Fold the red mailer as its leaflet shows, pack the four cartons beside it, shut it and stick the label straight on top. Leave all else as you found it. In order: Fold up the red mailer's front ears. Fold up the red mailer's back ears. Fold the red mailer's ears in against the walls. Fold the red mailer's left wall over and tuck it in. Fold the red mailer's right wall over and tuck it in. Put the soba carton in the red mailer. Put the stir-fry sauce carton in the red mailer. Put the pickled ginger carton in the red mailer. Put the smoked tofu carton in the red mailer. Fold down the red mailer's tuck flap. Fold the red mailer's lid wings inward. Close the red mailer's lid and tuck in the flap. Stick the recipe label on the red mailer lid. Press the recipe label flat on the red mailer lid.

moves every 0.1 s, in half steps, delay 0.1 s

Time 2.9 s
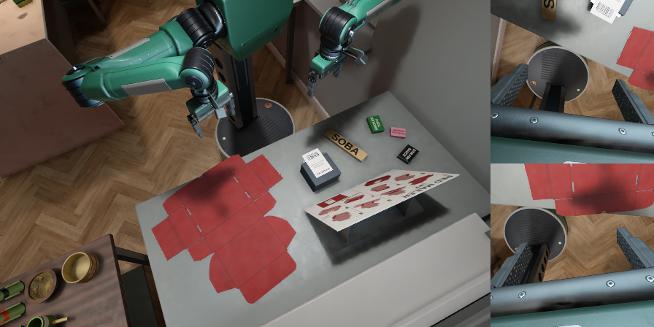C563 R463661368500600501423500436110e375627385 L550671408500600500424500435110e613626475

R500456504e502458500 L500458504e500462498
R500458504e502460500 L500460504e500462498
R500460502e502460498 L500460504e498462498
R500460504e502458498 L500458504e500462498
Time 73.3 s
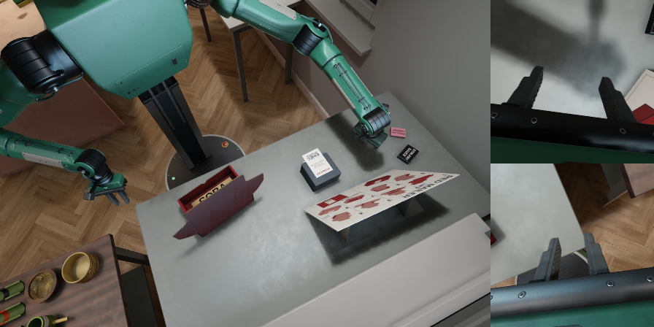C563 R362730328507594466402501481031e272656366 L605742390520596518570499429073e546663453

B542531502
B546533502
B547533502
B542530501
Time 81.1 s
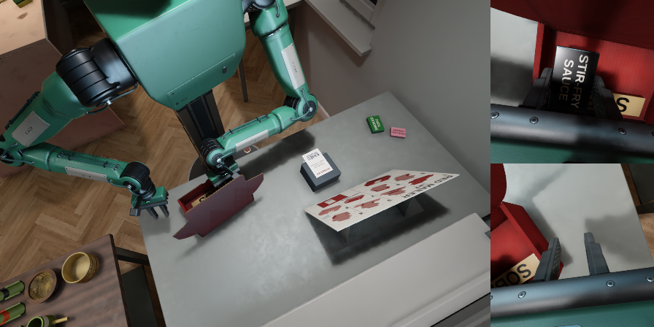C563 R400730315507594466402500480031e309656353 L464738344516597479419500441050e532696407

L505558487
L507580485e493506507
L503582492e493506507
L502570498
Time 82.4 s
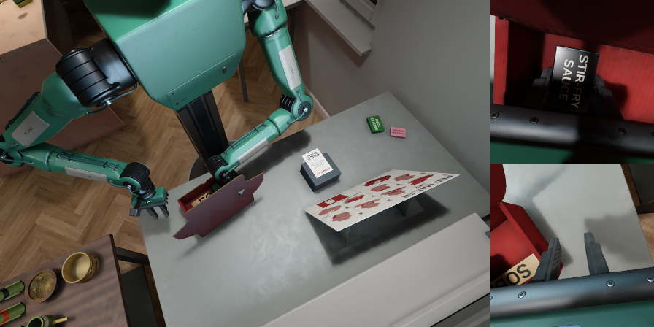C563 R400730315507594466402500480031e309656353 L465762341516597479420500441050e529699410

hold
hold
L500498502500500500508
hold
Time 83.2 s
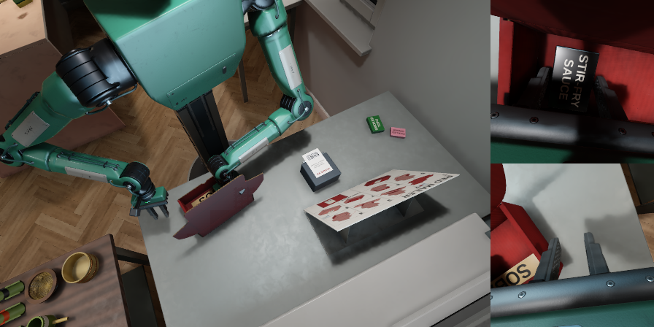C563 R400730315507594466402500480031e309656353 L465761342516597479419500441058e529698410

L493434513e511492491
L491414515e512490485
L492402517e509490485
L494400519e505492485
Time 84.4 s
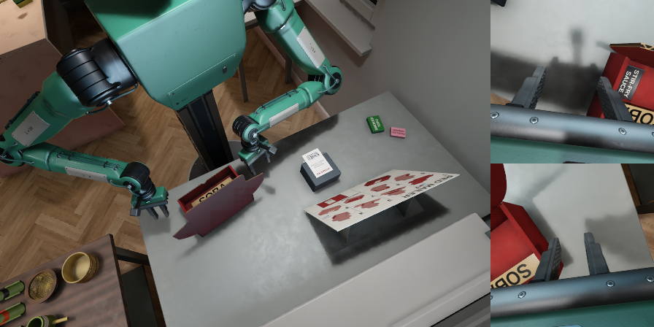C563 R400730315507594466402500480031e308656353 L500731365518597481430499429067e560687435

L613498561502486500500e568440597
L615498560502486500500e563432600
L613498559500486500500e554426597
L612500557500486500500e548420594
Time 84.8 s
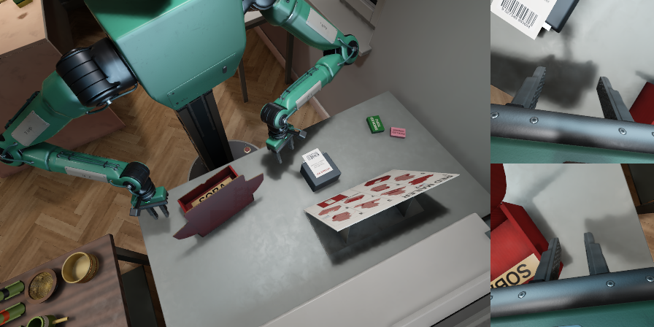C563 R400730315507594466402500480031e308656353 L524731377520597484438500422067e574672457

L612502555500486500500e539416588
L614504553500486498500e531416581
L616506550500486498500e524418572
L615510546500486500500e519422562
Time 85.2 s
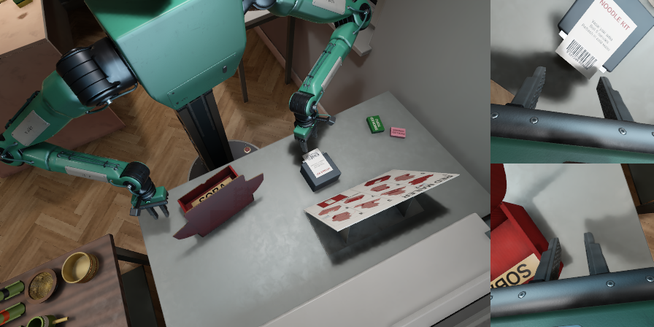C563 R400730315507594466402500480031e308656353 L550731389522597486446500416067e581654475

L617512544500486500500
L617514542500486500500
L615516542500486500500
L617516540500486500500
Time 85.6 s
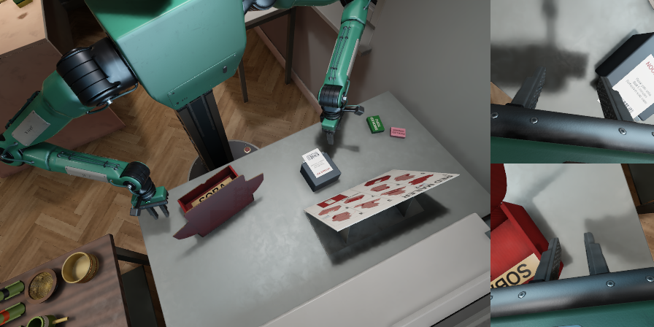C563 R400730315507594466402500480031e308656353 L576735398523597489456500410067e582640485

L615514538500486498500
L619514540500486498500
L617516540500486500500
L617516538500486500500
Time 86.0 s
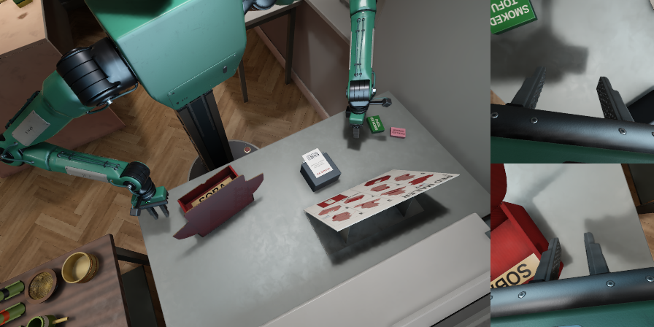C563 R400730315507594466402500480031e308656353 L602739407524597491465500406067e583634488

L617516540500486498500
L615516540500486498500
L606512537500488500500e507504485
L587510529500490500500
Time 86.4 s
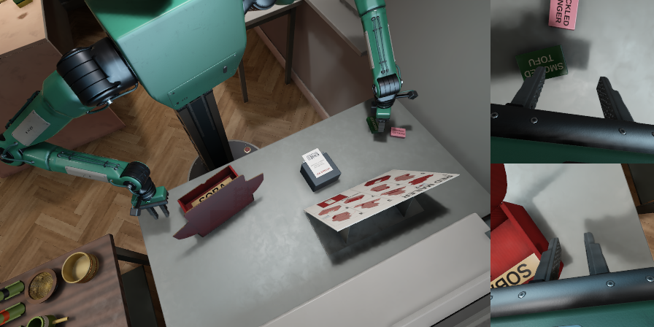C563 R400730315507594466402500480031e308656353 L627742415525597494475500403067e583634487

L558506520500492498500
L523502510
hold
hold
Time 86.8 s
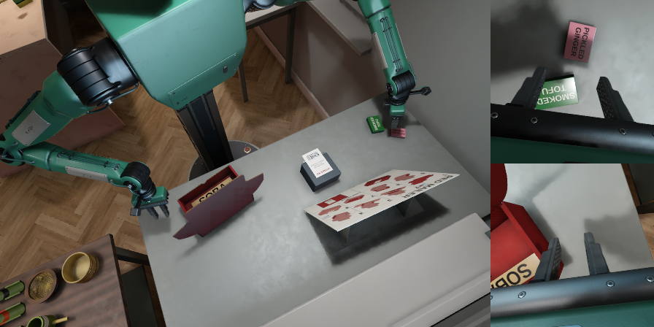C563 R400730315507594466402500480031e308656353 L635744418525597494479500402067e584635486

hold
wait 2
L496498500
hold
L496498500
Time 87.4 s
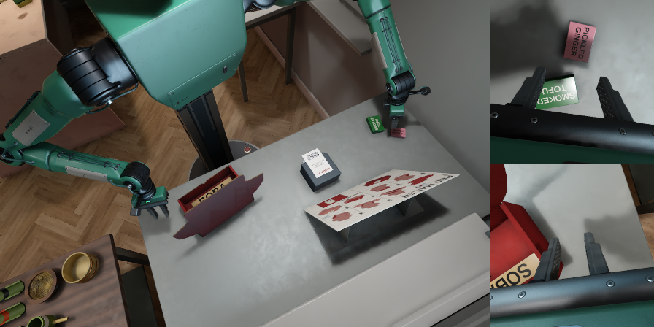C563 R400730315507594466402500480031e308656353 L635744418525597494479500402067e584635486

hold
hold
L525526489500502500497
L550556481500506500500
L548562481
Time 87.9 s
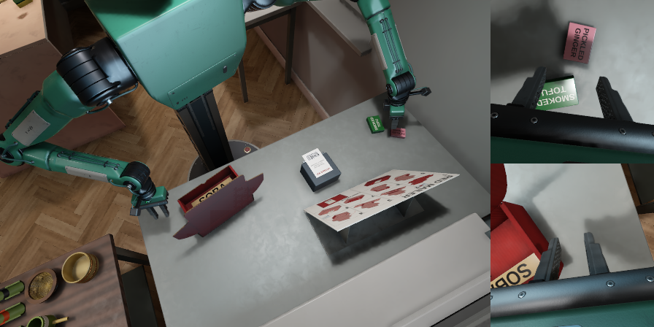C563 R400730315507594466402500480031e308656353 L639748417525597494477500403064e584642480

L535556488500502500497
L521548494
L512540497500502498497
L504524500
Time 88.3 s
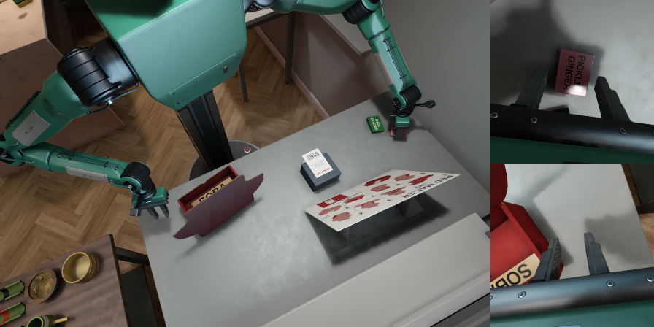C563 R400730315507594466402500480031e308656353 L646760414524597494476500403058e583651472

L500506498500500498497
L500498500
L498498500500500500497
hold
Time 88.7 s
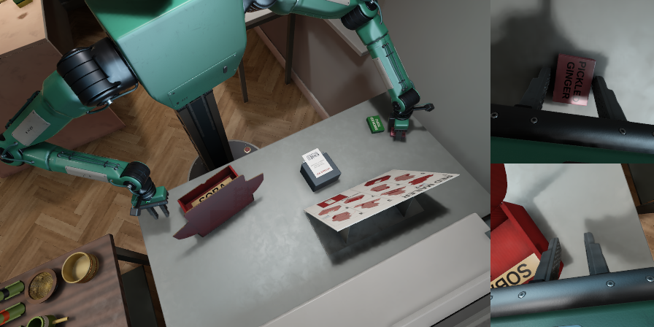C563 R400730315507594466402500480031e308656353 L647763414525597494475500403052e583652471

L498496500500500500497
hold
L498496500500500500497
hold
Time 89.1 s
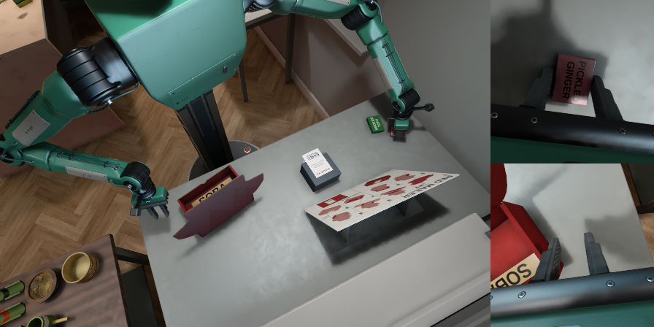C563 R400730315507594466402500480031e308656353 L646762414525597494475500403046e583652471

L500498500500500500497
hold
L498498500500500500497
L498494502
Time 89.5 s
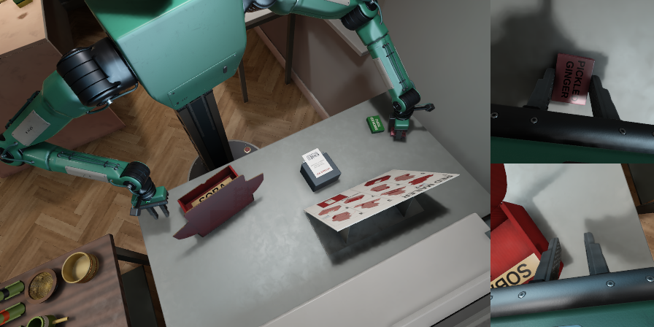C563 R400730315507594466402500480031e308656353 L647762414525597494475500403044e583652471

L498472502
L494446501
L471434495500502500500
L444438488498504500500
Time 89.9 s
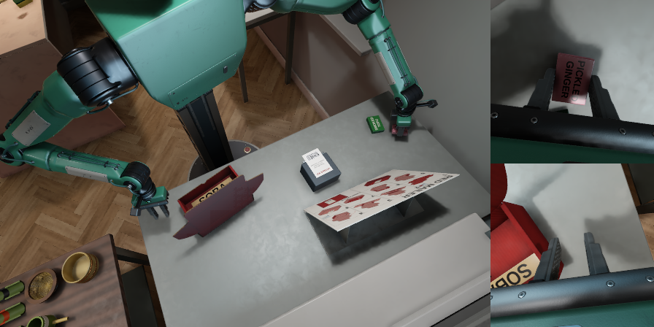C563 R400730315507594466402500480031e308656353 L644753413525597494475500403043e584646476

L414454481500508500500e502458536
L389470475500510500500e499466530
L377480475500512500500e497476526
L379480474500512500500
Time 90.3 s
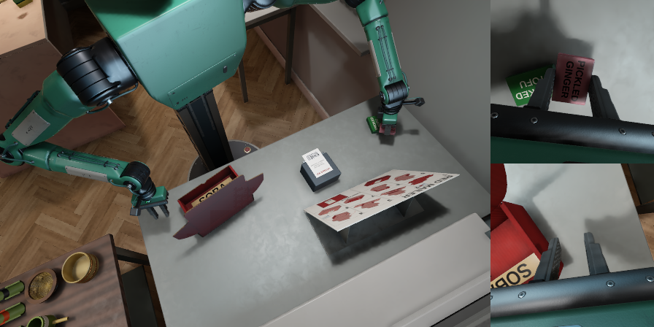C563 R400730315507594466402500480031e308656353 L622746408525596492468500405043e584638484

L377480475500512500500
L379480474500510500500
L377480473500510502500
L377480473500512502500
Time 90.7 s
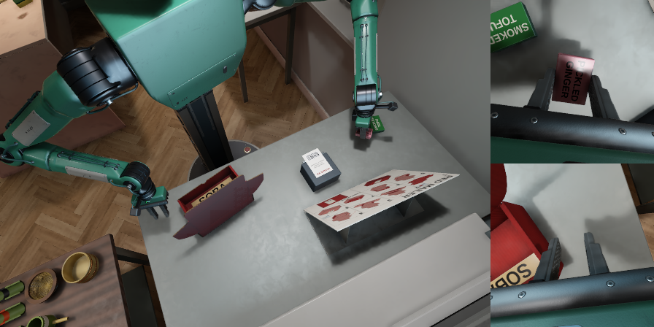C563 R400730315507594466402500480031e308656353 L595742402524597490460500408043e583638486

L379480474500512500500
L379480474500510500500e498526484
L378480472500510500500
L381480474500512500500
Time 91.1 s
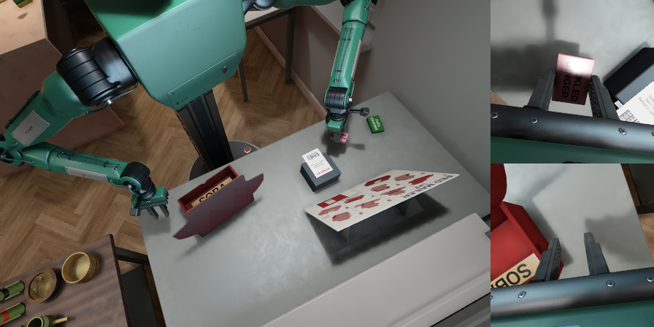C563 R400730315507594466402500480031e309656353 L569737396523596488453500412043e582645482

L379480474500512502500
L379480474500512502500
L379482474500512500500e483568450
L381480474500510500500e478572442
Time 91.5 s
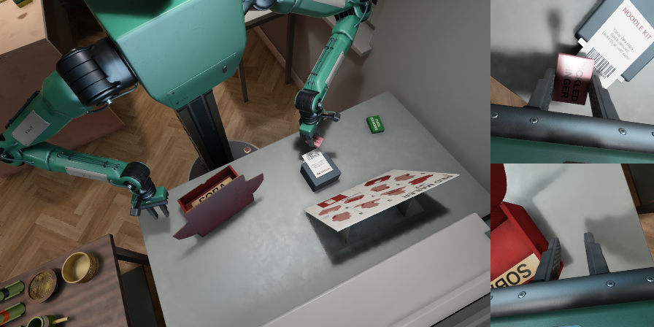C563 R400730315507594466402500480031e309656353 L542733390522597486445500417043e579658474

L378480472500510500500e471580435
L378482472500512500500e460584428
L382486466500512500500e451584419
L385490460500510500500e443582411
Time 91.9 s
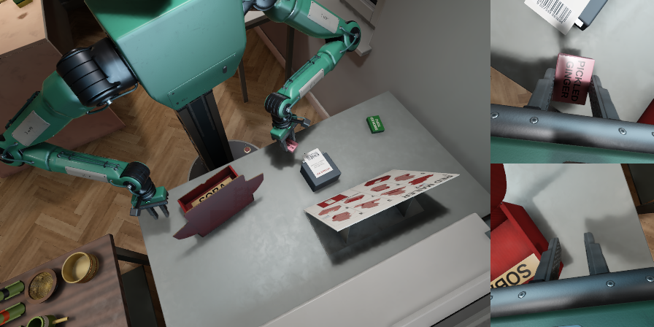C563 R400730315507594466402500480031e309656353 L516730383520597484438500422043e570676457

L391494453500510500500e436574406
L394498445500512502500e430566403
L397506436500512500500e425556401
L400510432500512500500e421546402
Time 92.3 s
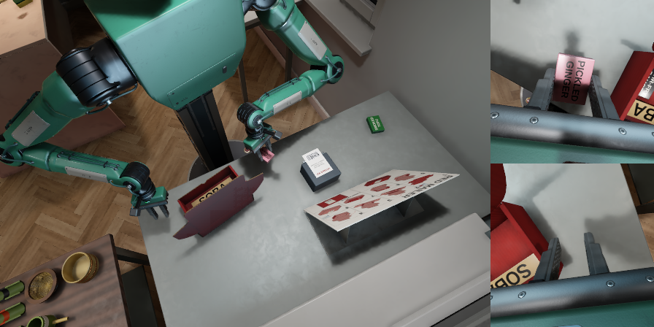C563 R400730315507594466402500480031e309656353 L493730371519597483432500427043e555691436

L404512426498512500500e422534406
L408516423498512502500e422526410
L407516421500510502500e420516412
L407516421500510500500e419510414
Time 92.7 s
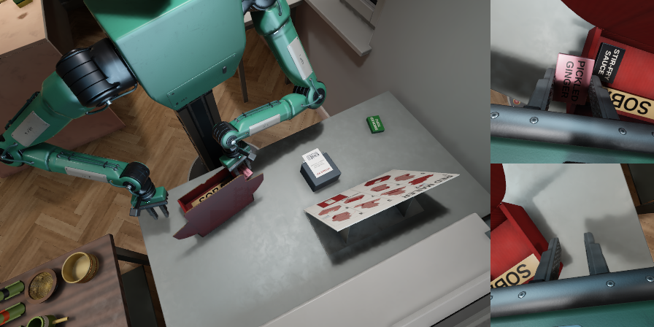C563 R400730315507594466402500480031e308656353 L472734353517597481426500433043e537697415

L409516421498512500500e420502422
L412516423498512502500e420498428
L423512436498510502500e431492439
L441508452498508502500
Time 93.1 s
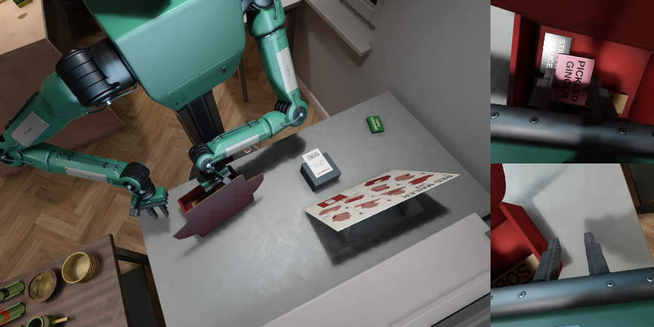C563 R400730315507594466402500480031e309656353 L453737336516597480420500439043e520697399

L471504475
L493500495
L502500504500500500500
hold
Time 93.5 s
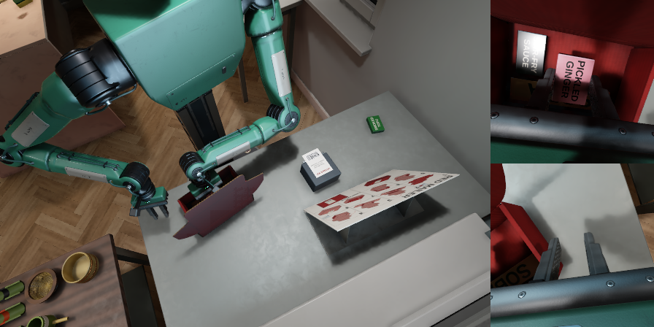C563 R400730315507594466402500480031e309657353 L449738333515597479419500441043e516696397

L500506502
L506538495
L511574489
L509586493e497506510
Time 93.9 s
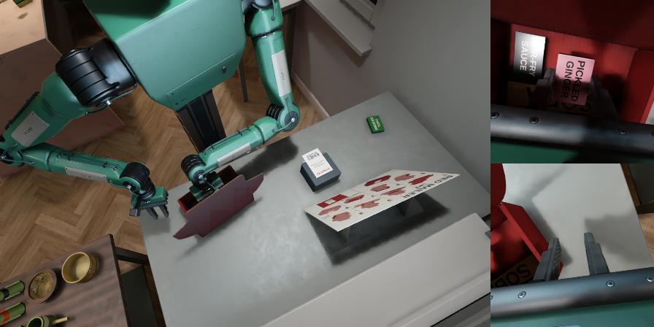C563 R400730315507594466402500480031e309656353 L450747331515597480419500441043e516697398

L506576497
L504560500
L500544502
L498520502
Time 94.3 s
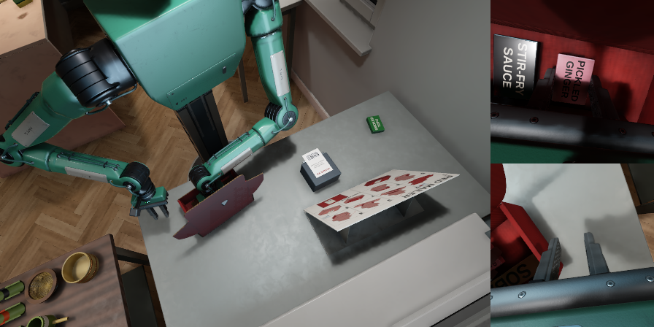C563 R400730315507594466402500480031e309656353 L451761331515597479419500441043e514698400

L500504502
hold
hold
L500498502
hold
L500498504
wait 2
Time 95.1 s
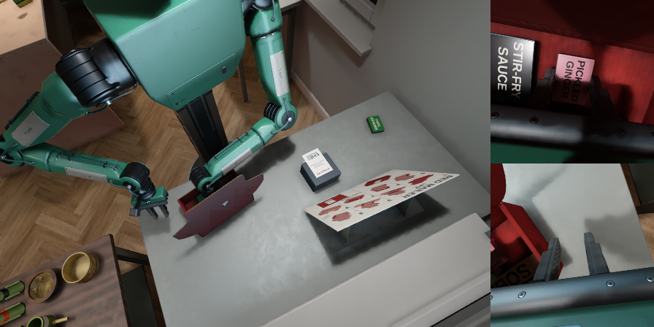C563 R400730315507594466402500480031e309656353 L451762331515597479419500441043e514699401

hold
L502498502500500500508
hold
L500498502
hold
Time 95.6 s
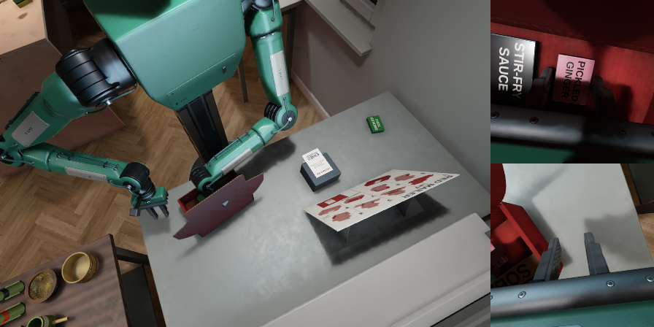C563 R400730315507594466402500480031e309656353 L451762331515597479419500441051e514699400

L498484504
L497458508
L493430513e511494491
L491410515e510490485
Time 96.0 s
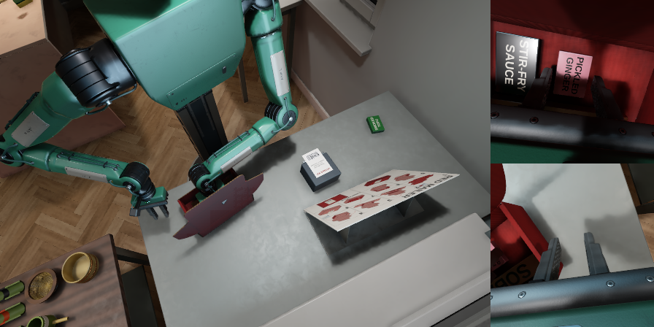C563 R400730315507594466402500480031e309657353 L450753332515597479419500441051e515698400

L492402519e507490485
L494400521e504490483
L521424530500502500500
L563462546502506500500
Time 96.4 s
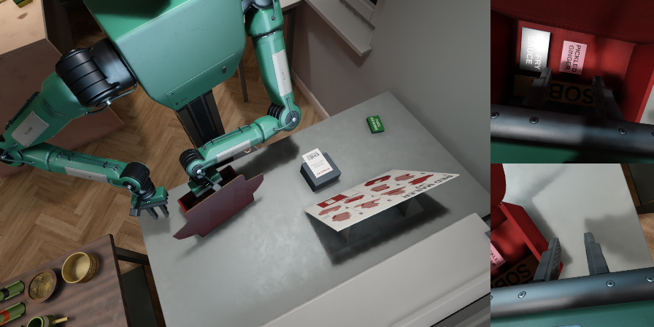C563 R400730315507594466402501480031e309656353 L450733337515597479419500441051e519696398

L597494558502508500500
L611504565502510500500e608490567
L613506567504510502523e610480571
L609506563504508502500e603472578
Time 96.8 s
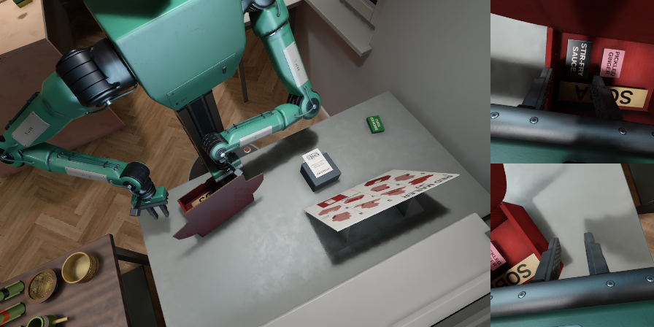C563 R400730315507594466402500480031e309657353 L473733350513597480415500447053e541694413

L609508563504508500500e599464584
L607506563502510500500e595456587
L609506565502510500500e592446593
L611506565502508500500e585436598
